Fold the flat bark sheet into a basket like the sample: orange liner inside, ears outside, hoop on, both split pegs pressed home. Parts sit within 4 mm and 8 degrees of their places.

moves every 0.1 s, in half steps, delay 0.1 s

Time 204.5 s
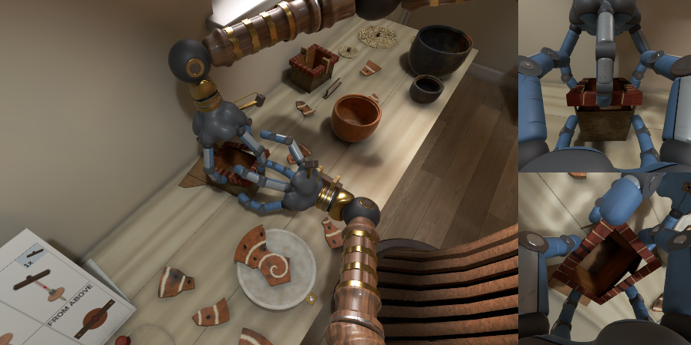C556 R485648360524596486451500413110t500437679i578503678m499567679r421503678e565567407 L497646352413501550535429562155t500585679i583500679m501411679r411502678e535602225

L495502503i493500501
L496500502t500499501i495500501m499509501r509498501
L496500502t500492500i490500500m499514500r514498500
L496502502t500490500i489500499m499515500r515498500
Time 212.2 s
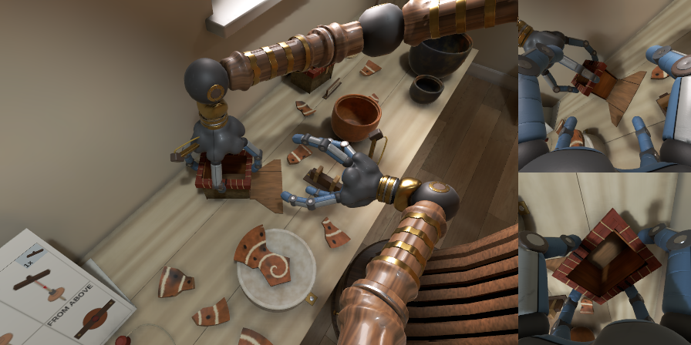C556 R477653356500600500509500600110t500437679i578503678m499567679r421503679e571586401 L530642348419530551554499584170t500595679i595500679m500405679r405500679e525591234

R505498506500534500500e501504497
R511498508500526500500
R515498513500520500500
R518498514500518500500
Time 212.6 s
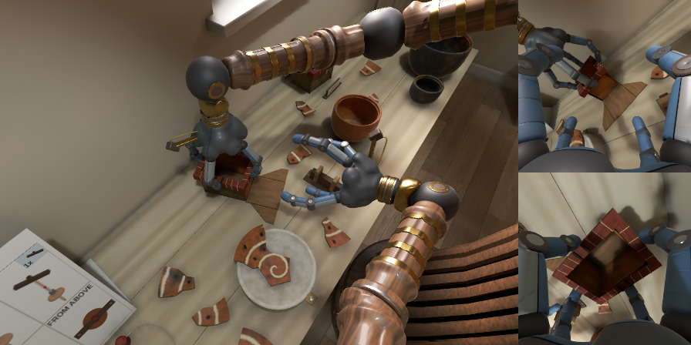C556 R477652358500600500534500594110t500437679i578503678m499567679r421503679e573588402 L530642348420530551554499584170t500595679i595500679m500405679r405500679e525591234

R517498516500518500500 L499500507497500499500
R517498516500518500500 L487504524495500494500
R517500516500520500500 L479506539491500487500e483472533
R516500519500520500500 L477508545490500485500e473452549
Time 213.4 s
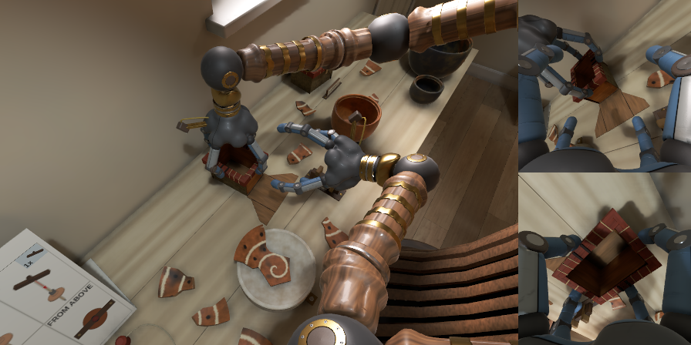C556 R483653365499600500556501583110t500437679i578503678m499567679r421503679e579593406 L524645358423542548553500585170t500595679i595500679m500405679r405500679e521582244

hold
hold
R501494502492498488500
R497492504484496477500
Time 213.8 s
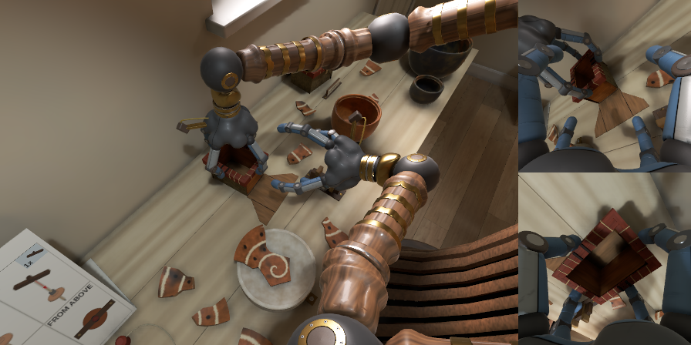C556 R483653365500600500557500582110t500437679i578503678m499567679r421503679e579593405 L524645358423542548553500585170t500595679i595500679m500405679r405500679e521582244

R495492503482496473500
R496496502483498475500
R497500499487498482500
R501502497489498487500m500453485r546510491
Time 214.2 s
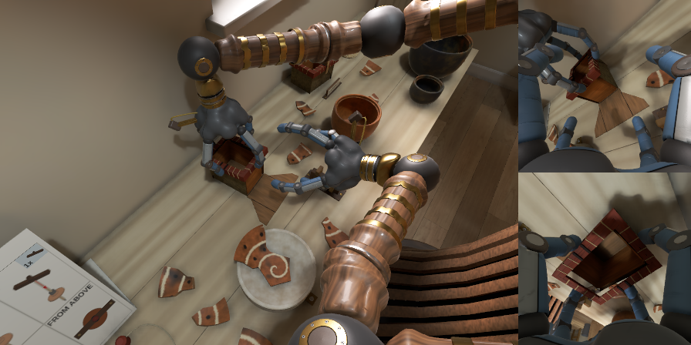C556 R482650366517598490555499584110t500437678i578503678m499567678r421503679e571586401 L524645358423542548553500585170t500595679i595500679m500405679r405500679e521582244

hold
hold
hold
R505508497496500495500 L490522507496502491500e488478508
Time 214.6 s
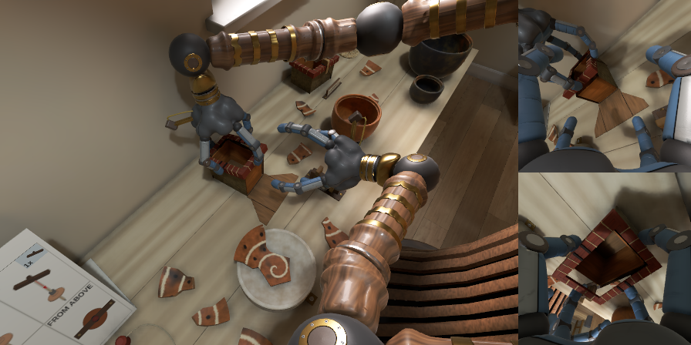C556 R482649366521597487554499584110t500438678i577504678m499567678r421503679e569584399 L524645358423542548553500585170t500595679i595500679m500405679r405500679e521582244

L478544515490504485500
L479542512492502488500
L489530505
L495516503
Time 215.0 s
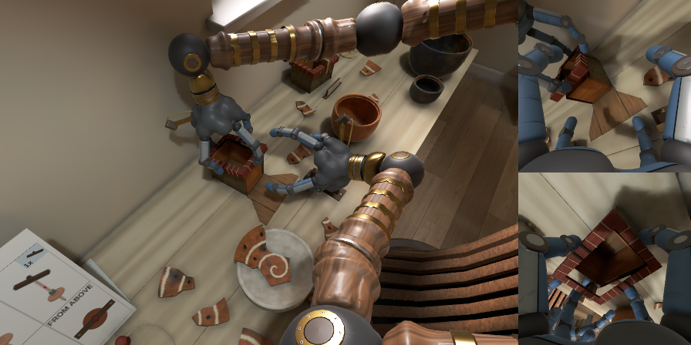C556 R482649366522597487554499584110t500438678i577504678m499567678r421503679e568584399 L521652360427550547554500584170t500595679i595500679m500405679r405500679e520580246

L494504505
L487500509
L483500511r497500499
L489498505r496500499
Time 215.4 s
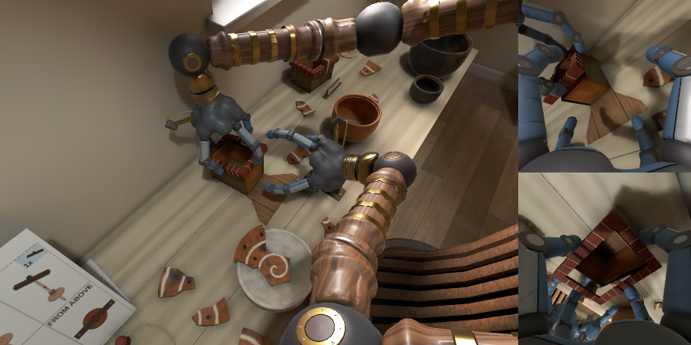C556 R482649366522597487554499584110t500438678i577504678m499567678r421503679e568584399 L519654362428551547554500584170t500595679i595500679m500405679r408500679e520580247

L493498504
L495496503
Rm502453485r547510491 L496494500r498500500
L496492500
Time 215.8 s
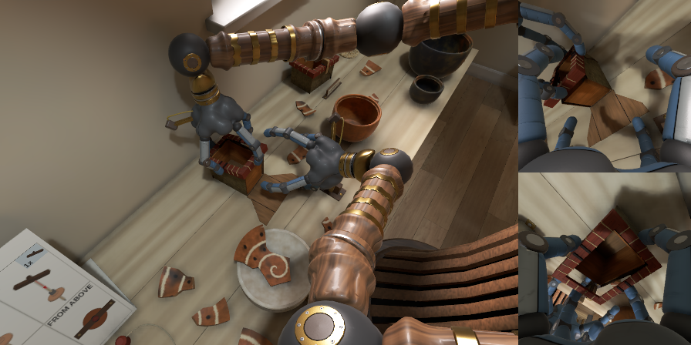C556 R482649366522597487554499584110t500438678i577504678m499567678r421503679e568584399 L518654362428552547555500584170t500595679i595500679m500405679r404500678e519579247

L498488501
L502484499505500506500r502500501
L505484496507500510500
L504480489512496510500r505501502
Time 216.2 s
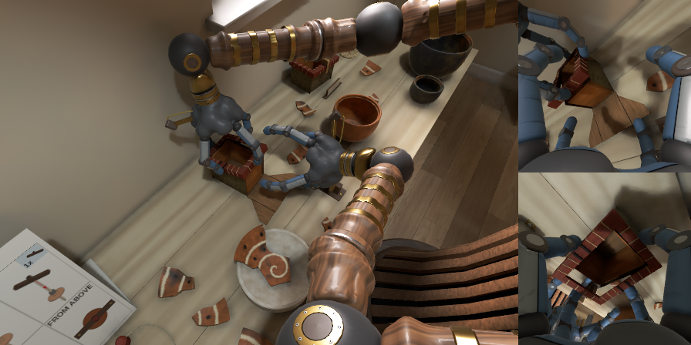C556 R482649366522597487554499584110t500438678i578504678m499567678r421503679e568584399 L517652363428550548555500584170t500595679i595500679m500405679r400500678e519578247

L502476486520494510500r507500502
L499474480527490509500r508500502
R505510496 L496474478531486509500r510500502e516536470
L493478481528486506500r511500502e518536473
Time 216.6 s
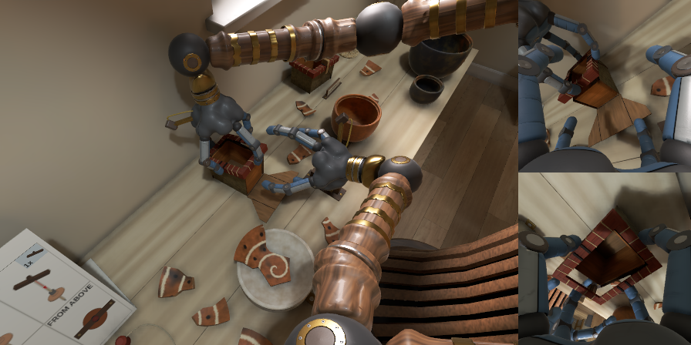C556 R482649366522597487554499584110t500438678i578504678m499567678r421503679e568584399 L518647359423540550551492586170t500595679i595500679m500405679r399500678e520581243

L491484487525488506500r512500502
L488486488522490505500
L488488490521490506500r509500502
L487492491520488504500
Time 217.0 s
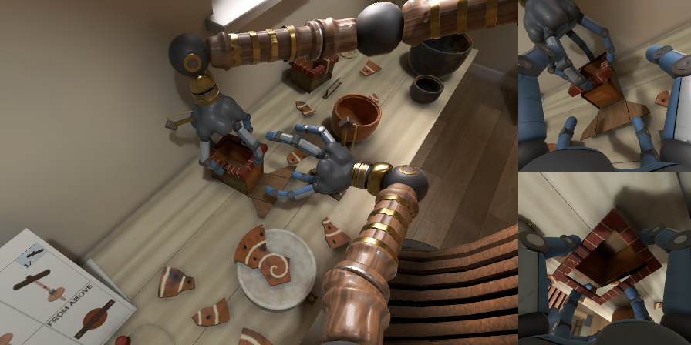C556 R482649366522597487554499584110t500438678i578504678m499567678r421503679e568583399 L517642356419531550544477587170t500595679i595500679m500405679r406500679e523587238

L486496489520488504500
L486496489520490504500r500498501
L488498488520490504500r496497500
L488500488520488504500r493497500
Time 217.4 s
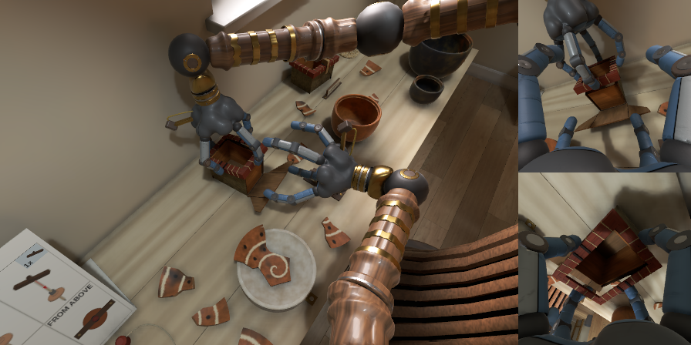C556 R482649366522597487554499584110t500438678i578504678m499567678r421503679e568583399 L516640353416525547538464586170t500595679i595500679m500405679r415502680e525591235

L493502490521490501500r493499499
L497500488519492497500r495501499
L497500486519492497500
L496506482526490494500
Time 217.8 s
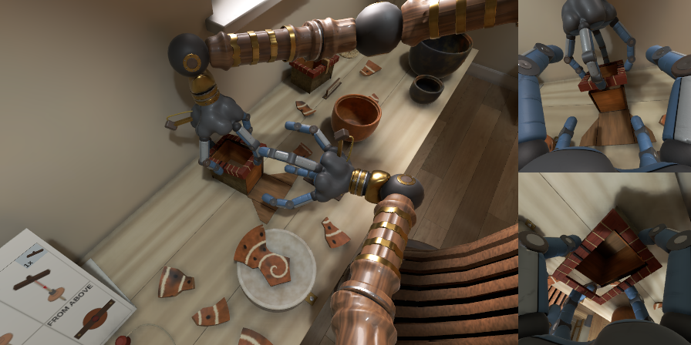C556 R482649366522597487554499584110t500438678i578504678m499567678r421503679e568583399 L513640351413519544531452582170t500595679i595500679m500405679r407499679e529595232

L494512478531490491500
L493516477533494490500
L491518478534498488500r499500500
L489518481532506489500
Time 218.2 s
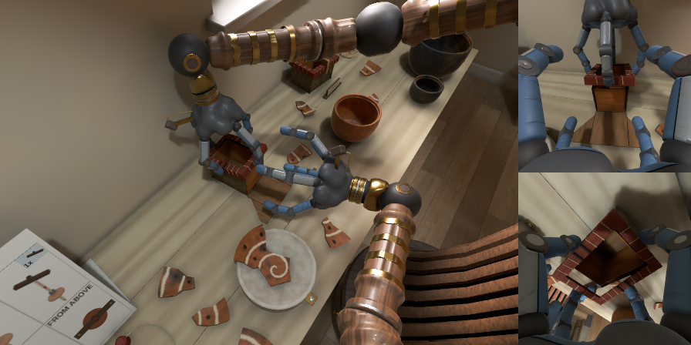C556 R482649366522597487554499584110t500438678i578504678m499567678r421503679e568583399 L512643347411515543522433571170t500595679i595500679m500405679r406500679e533601226

L484518486529516490500
L480514492522524494500
L481508498512530497500
L479504503506534499500
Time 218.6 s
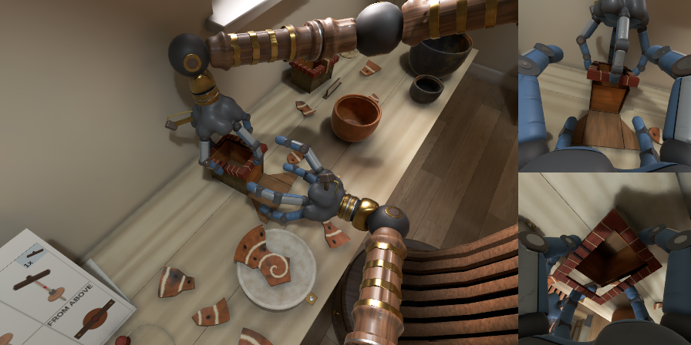C556 R482649366522597487554499584110t500438678i578504678m499567678r421503679e568583399 L508646344417511554523418552170t500595679i595500679m500405679r405500679e533599216

R505508497 L481500507504534503500
R505506497 L494494505502528508500
R505504497 L508492503499520512500
R505502497 L512496510490502516500
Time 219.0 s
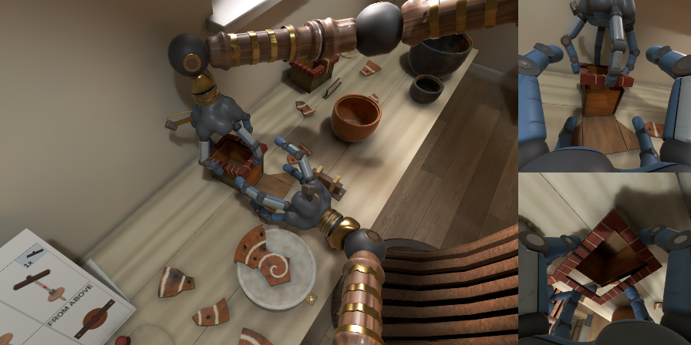C556 R482649366522597487554499584110t500438678i578504678m499567678r421503679e568583399 L505647346432507573536416542170t500595679i595500679m500405679r405500679e527587210

R505500497i456507491r548510490e492490497 L511502519483484520500
L506502526482474518500
R504498498 L502498523486472512500
L502498513492480506500
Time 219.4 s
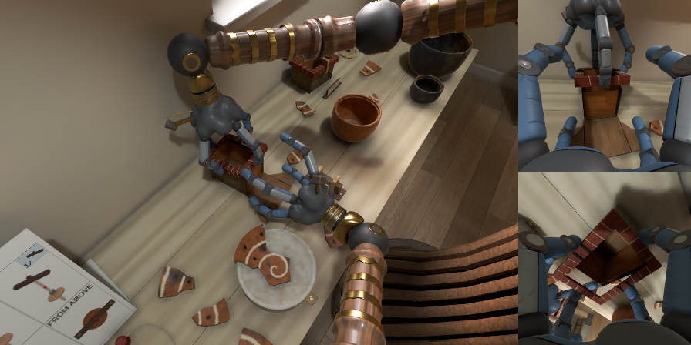C556 R482649365523596486554499584110t500438678i578504678m499567678r421503679e568583399 L507646349426505567542426553170t500595679i595500679m500405679r405500679e528591217

hold
hold
hold
L532496484498492496500
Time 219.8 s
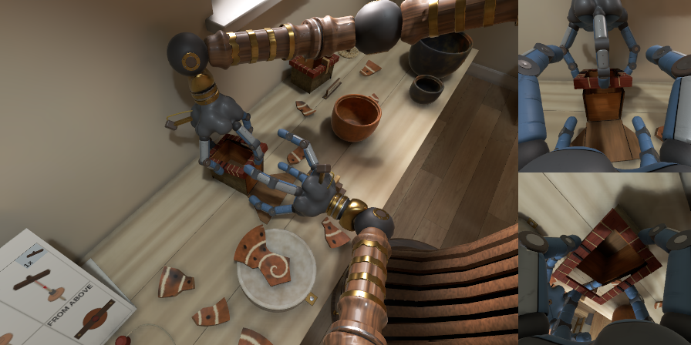C556 R482649365523596486554499584110t500438678i578503678m499567678r421504679e568583399 L506646350420505560539430559170t500595679i595500679m500405679r405500679e530595222

L559494471495484494500
L557492475489488496500
L535490485484496499500
L526490489479500499500
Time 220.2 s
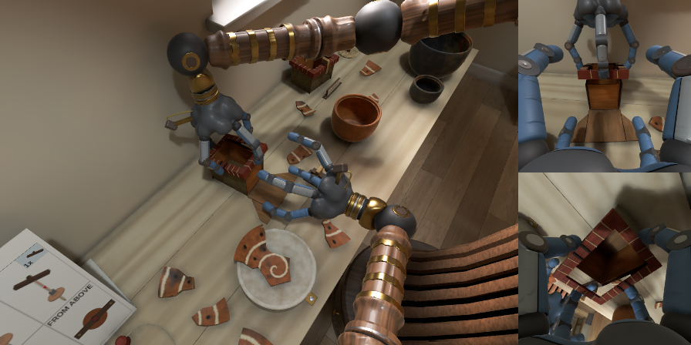C556 R482649365523596486554499584110t500438678i578503678m500567679r421504679e568583399 L515646346416510554533431565170t500595679i595500679m500405679r405500679e532599221

L525492492479502499500e494492501
L517492498480502501500
L508492503481502503500
L505492506481504503500
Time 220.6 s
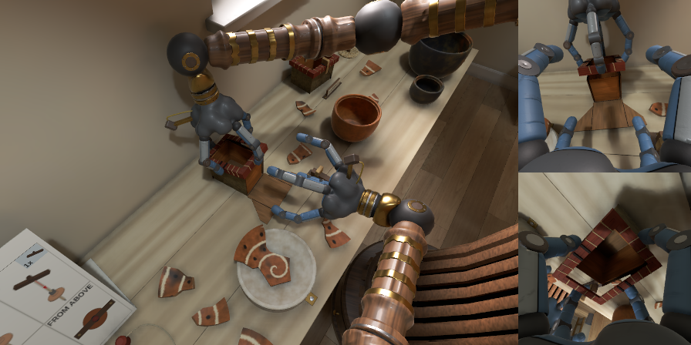C556 R482649365523596486554499584110t500438678i578503678m500567679r421504679e568583399 L520644344417519552534442574170t500595679i595500679m500405679r405500679e531597222

Ri456509492r548509490 L505494506482504500500
L504496507482504500500
L500498509481504503500
R502502499 L498498510481504503500
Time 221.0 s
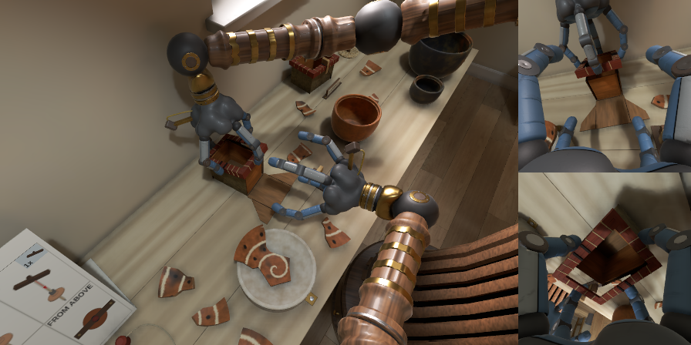C556 R482649365523596486554499584110t500438678i578503678m500567679r421504679e568583399 L520644346418526552536454581170t500595679i595500679m500405679r405500679e528593225

R502504499 L499498512480506501500
R504506498 L503498514475508503500
R504508498 L503498516470510508500
R504508500 L504500518469512509500
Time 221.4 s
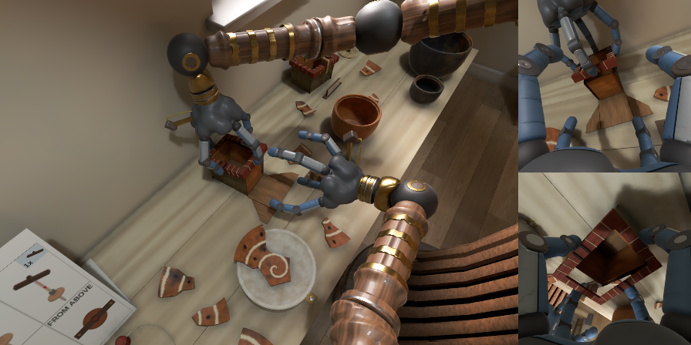C556 R482649365523596486554499584110t500438678i578503678m499567678r421504679e568583399 L520644349420532550541469586170t500595679i595500679m500405679r405500679e524588230

R504510500 L508502521469512509500e485472538
R504510498 L517502534470512506500
L525504546470510503500e488470575
L519502533483506502500e491474558
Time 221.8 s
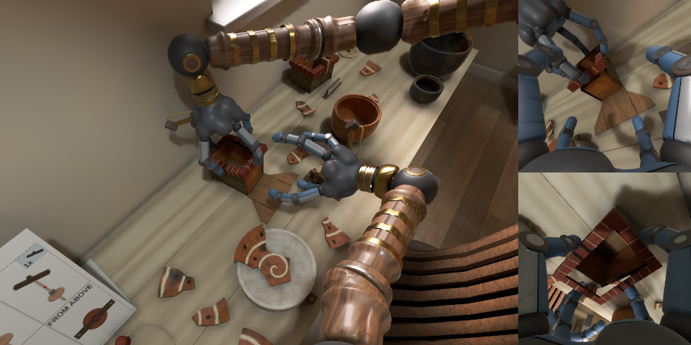C556 R482649365522597487554499584110t500438678i578504678m499567678r421504679e568583399 L522644354422539549551493586170t500595679i595500679m500405679r405500679e520582240

hold
L500498500
L501498497500500500500
hold
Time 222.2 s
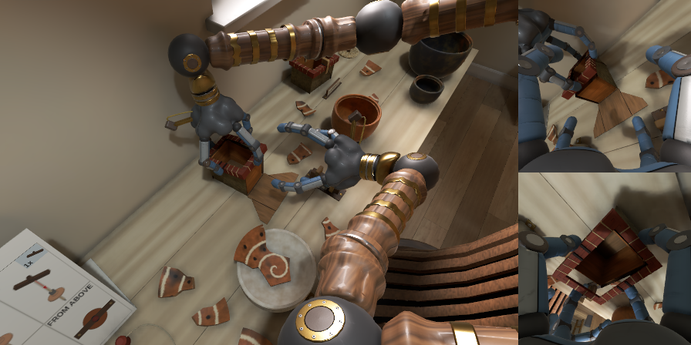C556 R482649366522597487554499584110t500437678i578504678m499567678r421504679e568583399 L524645359423542548553500585170t500595679i595500679m500405679r405500679e519579248

L498502501499500498500
L485520510496500491500e493486504
L474540515491500487500e486464520
L479540512493500490500e491474522
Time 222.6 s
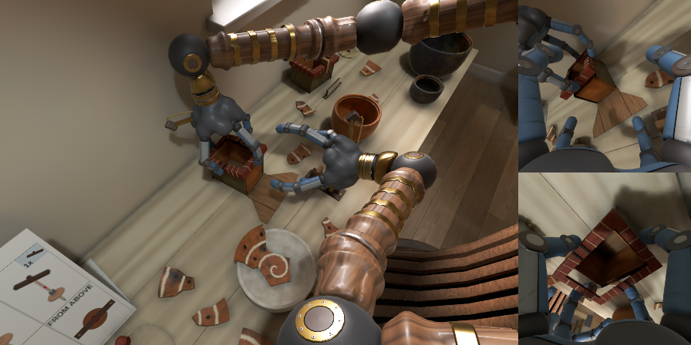C556 R482649366522597487554499584110t500437678i578504678m499567678r421504679e568583399 L523647359424545547553500585170t500595679i595500679m500405679r405500679e519578248

L490530507e498494510
L493516504
L491504504
L486500507
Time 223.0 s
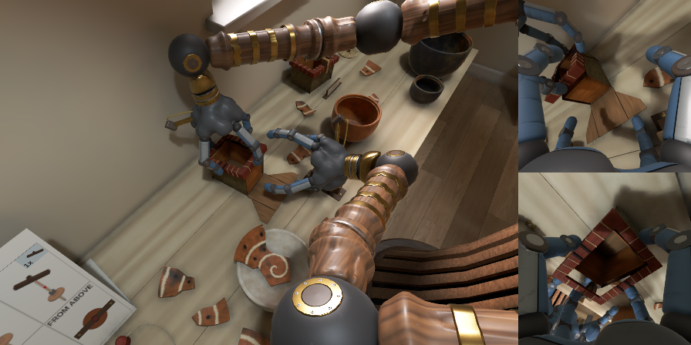C556 R482649366522597487554499584110t500437678i578504678m499567678r421504679e568583399 L519654361426550546553500585170t500595679i595500679m500405679r407500679e518575252

L483500511r497500499
L486500507r497500499
L491500504r498500500
L493498504
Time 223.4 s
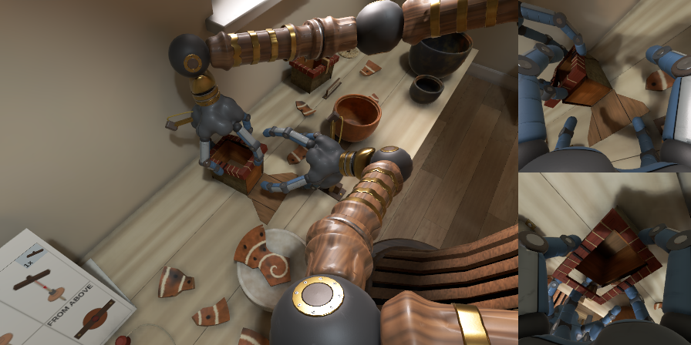C556 R482649365522597487554499584110t500437678i578504678m500567678r421504679e568583399 L517654363427552545553500585170t500595679i595500679m500405679r405500678e518573252

L495494503r500500501
L496492500
L496490500r503500501
L500486500504500507500r505500502
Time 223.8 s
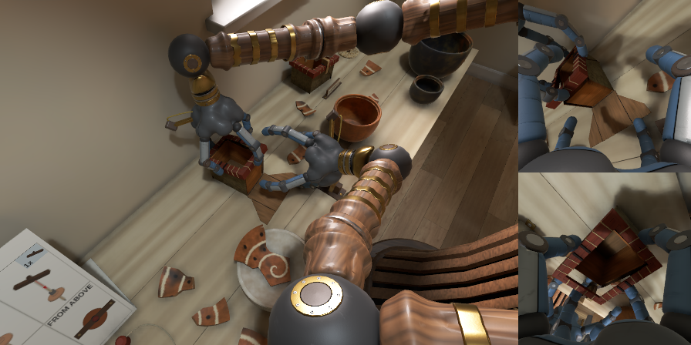C556 R482649365522597487554499584110t500437678i578504678m499567678r421504679e568583399 L517653363427552545553500585170t500595679i595500679m500405679r400500678e517573252

L503482496507500510500r508499502
L503480492514498511500r509499502
L502478486521494512500r511500502
L497474481529490513500r512500502
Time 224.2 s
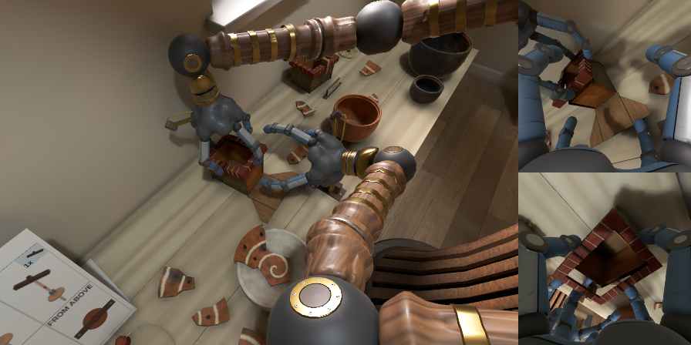C556 R482649366522597487554499584110t500437678i578504678m500567678r421504679e568583399 L517650362425547547552498585170t500595679i595500679m500405679r399500678e517573251

L493472477532486511500r513500503
L490478480529486508500r513500503
L488484486524488508500r513500503e514534480
L486486489521488507500e521544474
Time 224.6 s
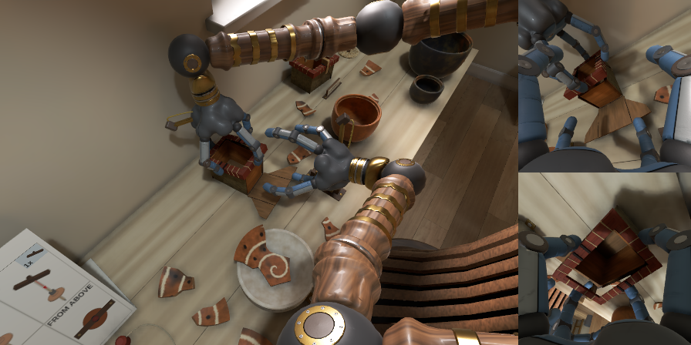C556 R482649365522597487554499584110t500437678i578504678m500567678r421504679e568583399 L517644358420535549546483587170t500595679i595500679m500405679r403500678e519578246

L488488490520490508500e520540477
L490492494513494509500r504499501
Lr500498501
L494500501503498505500r497497500
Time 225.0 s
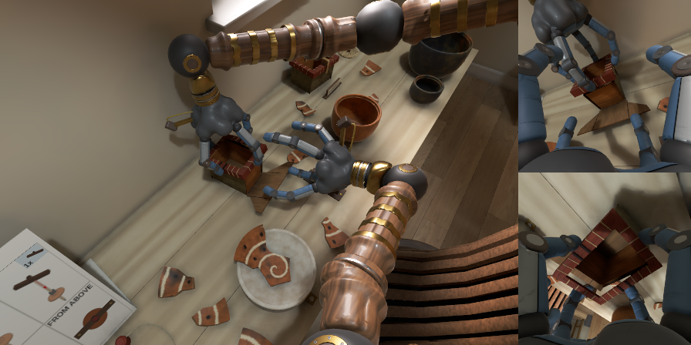C556 R482649365522597487554499584110t500437678i578504678m500567678r421504679e568583399 L516641356417529548541473587170t500595679i595500679m500405679r414502680e522585241

Lr494497500
Lr492497499
Lr491497499
Lr491498499
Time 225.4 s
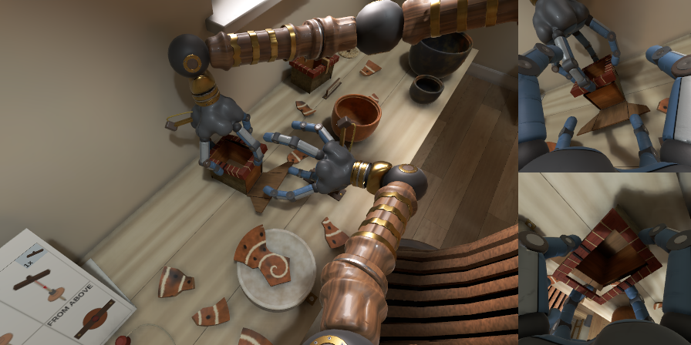C556 R482649365522597487554499584110t500437678i578504678m500567678r421504679e568583399 L516641356417529548541473587170t500595679i595500679m500405679r412500680e522585241

Lr493499500
Lr496500500
hold
Lr501502501
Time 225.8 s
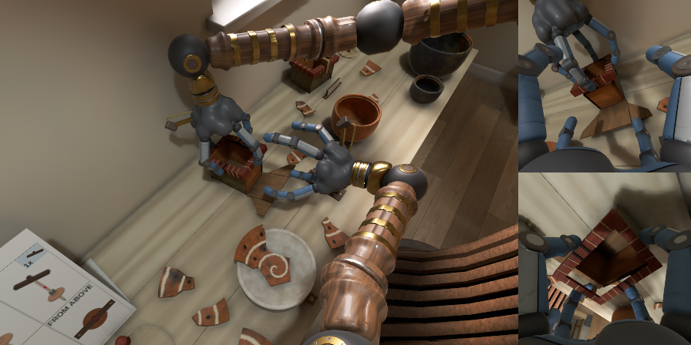C556 R482649365522597487554499584110t500437678i578504678m500567678r421504679e568583399 L516642356417529548541473587170t500595679i595500679m500405679r401498678e522585241

Lr503502501
L491498500505496506500r504503501
L488494493518490505500r506503501
L484492486529484504500r506503502
